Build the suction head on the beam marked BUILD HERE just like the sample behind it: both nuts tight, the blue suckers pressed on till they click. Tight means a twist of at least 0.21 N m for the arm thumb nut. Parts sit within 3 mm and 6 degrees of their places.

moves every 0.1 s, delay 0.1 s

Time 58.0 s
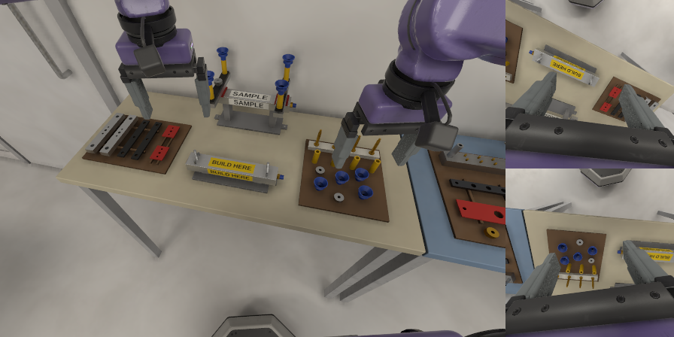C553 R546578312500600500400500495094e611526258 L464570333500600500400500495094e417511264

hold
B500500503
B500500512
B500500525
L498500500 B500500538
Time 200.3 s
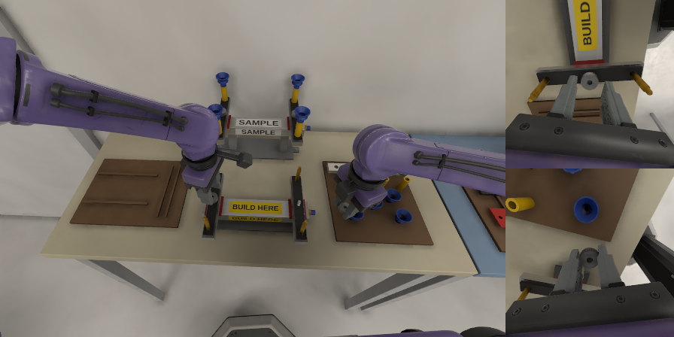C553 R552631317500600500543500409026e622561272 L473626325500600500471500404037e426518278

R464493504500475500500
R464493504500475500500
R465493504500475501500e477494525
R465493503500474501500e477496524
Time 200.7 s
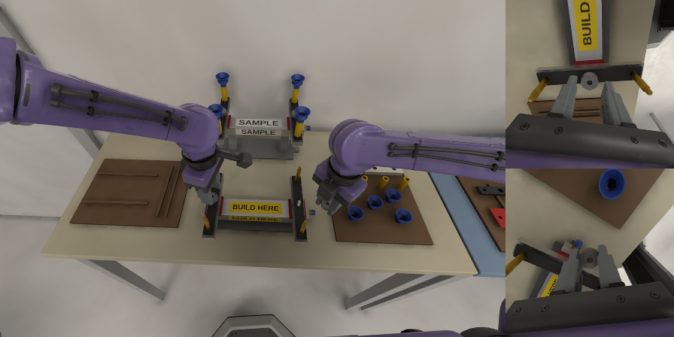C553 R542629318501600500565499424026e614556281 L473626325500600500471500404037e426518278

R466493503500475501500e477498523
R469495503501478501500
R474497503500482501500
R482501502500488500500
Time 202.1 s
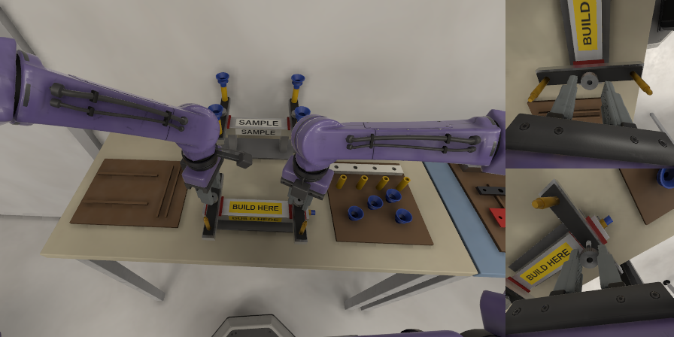C553 R526629320500600500588500453026e603555292 L473626325500600500471500404037e426518278

R503502505
R503502504
R502503504
R501504502
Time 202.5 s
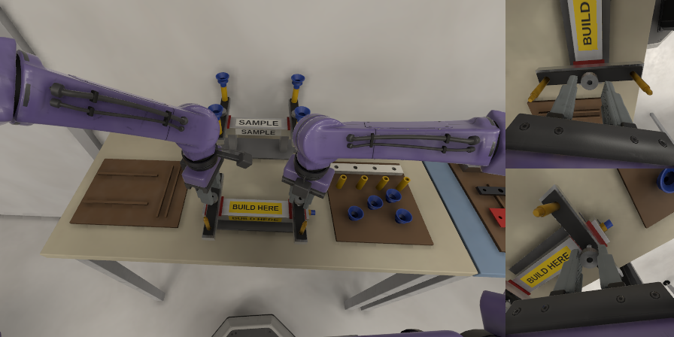C553 R527629321500600500588500453026e603556292 L473626325500600500471500404037e426518278

R500506501
R500507500
R500508500
R500508500
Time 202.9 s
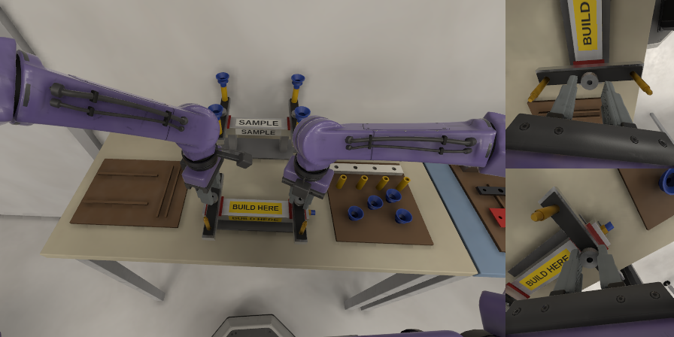C553 R527631322500600500588500453026e603557293 L473626325500600500471500404037e426518278

R500507500
hold
hold
R500500500
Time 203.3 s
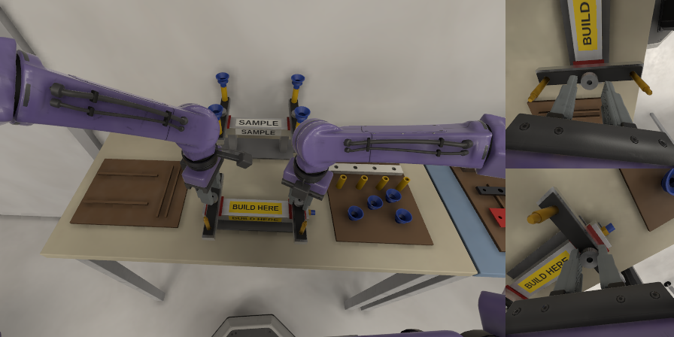C553 R527633322500600500588500453026e603557293 L473626325500600500471500404037e426518278

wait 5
R500500499 L500506500
L500513500
L500520500
L500521500
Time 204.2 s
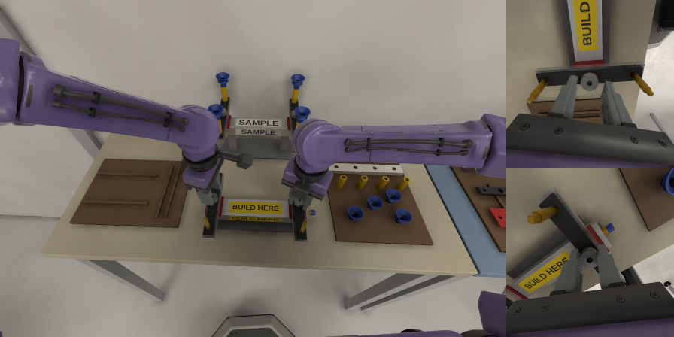C553 R527633322500600500588500453026e603557293 L473627325500600500471500404037e427519279

L500515500
L500509499
hold
hold
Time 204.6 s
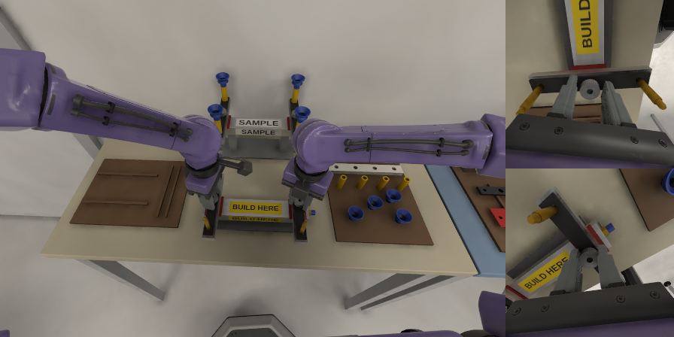C553 R527633322500600500588500453026e603557293 L473632325500600500471500404037e429521281

hold
L500500500500500500463
hold
hold
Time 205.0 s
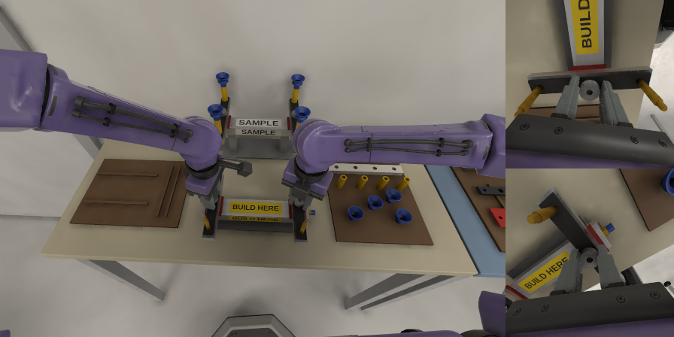C553 R527633322500600500588500453026e603557293 L473633324500600500471500404026e429521281

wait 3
R500500499500502500500 L500500500500504500500
R500500499500516500500 L500500500500522500500e487507505
R500500499500531500500 L500500500500544500500
R500500499500545500500 L500500500500562500500e469519511
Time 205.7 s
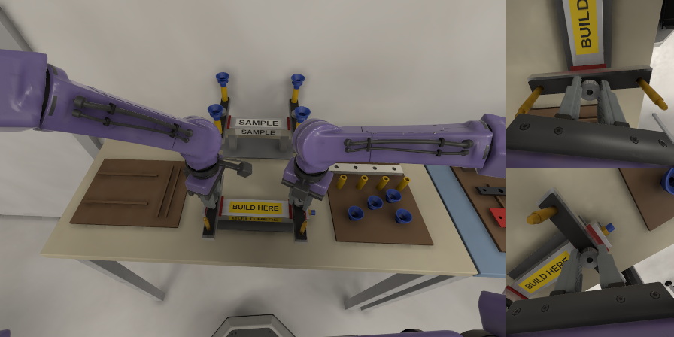C553 R527633322500600500587500450026e603557293 L472633325500600500466500406026e428521281

R500500499500551500500 L500500500500571499500
R500500499500554500500e496487499 L500500500500574499500e465526512
R500500499500554500500 L500500500500575499500
R500500499500555500500 L500500500500575500500e469528511
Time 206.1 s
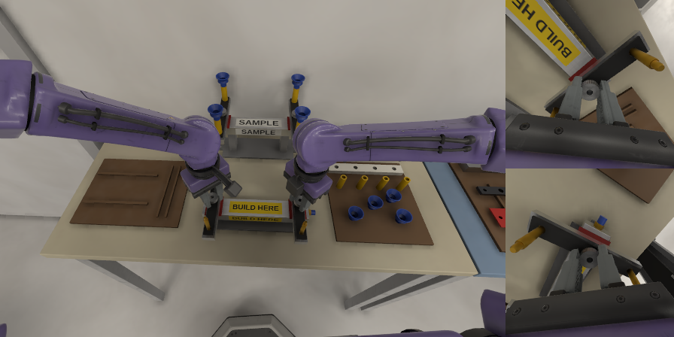C553 R527632322500600500553500415026e602553292 L473633324500600500414500449025e419527285

R500500499500555500500 L500500500500576500500
R500500499500555500500e494486498 L500500500500576500500e474530509
R500500499500555500500 L501500500500576500500
R500500499500555500500 L501500500500575500500e479529507
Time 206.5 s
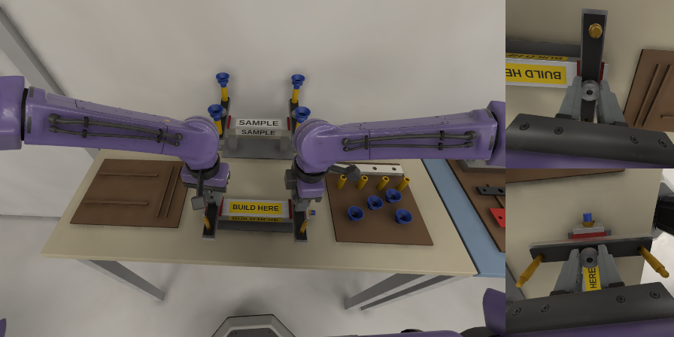C553 R527633322500600500498500400026e600549292 L472633324500600500403500526025e410535288

R500500499500555500500 L501500500500575500500
R500500499500555500500e491484498 L501500500500576500500e483528506
R500500499500554500500 L501500500500576500500
R500500499500554500500 L501500500500576500500e486527504
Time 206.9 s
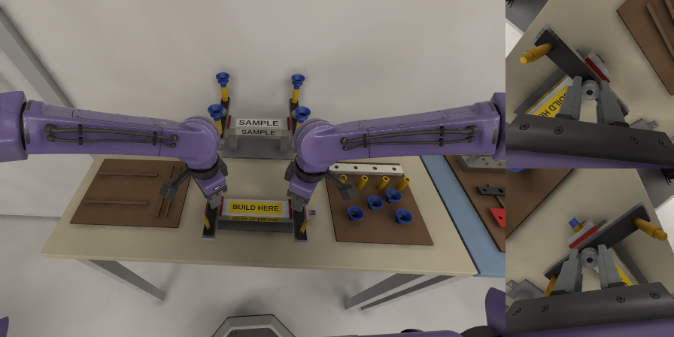C553 R527633322500600500444500417026e598544291 L472633324500600500452500587025e404544290

R500500499500555500500 L501500500500576500500
R500500499500555500500e488482497 L501500500499576500500e489526503
R500500499500555500500 L501500500500576500500
R500500499500555500500e486482496 L501500499500576500500e492524502
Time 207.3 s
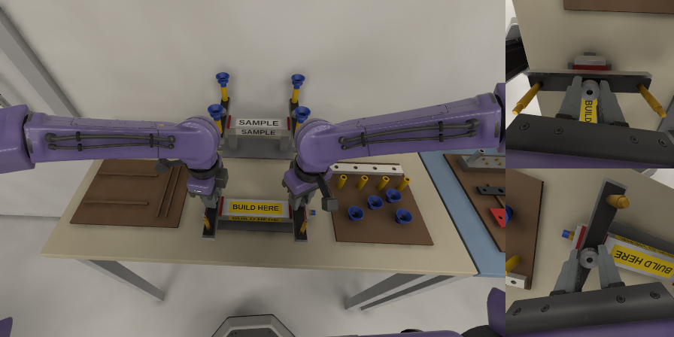C553 R527633322500600500408500461026e595538290 L472633325500600500530500596025e400551291

R500500499500555500500 L501500499500576500500
R500500498500555500500e483481495 L501499499500575500500e494524502
R500500498500555500500 L501499499500575500500
R500500498500554500500e481481494 L501499499500576500500
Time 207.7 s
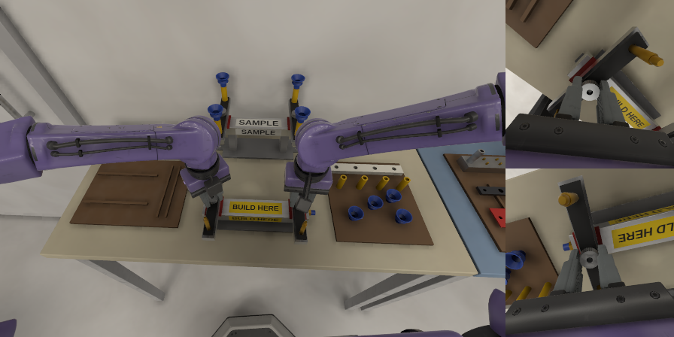C553 R527633322500600500402500517026e590532289 L472633325500600501589500545025e398558291

R500500498500554500500 L501499499500576500500
R500500499500554500500e478481493 L500499499500576500500e497522501
R500500499500552500500 L500499499500572500500
R500500499500539500500 L500499499500554500500
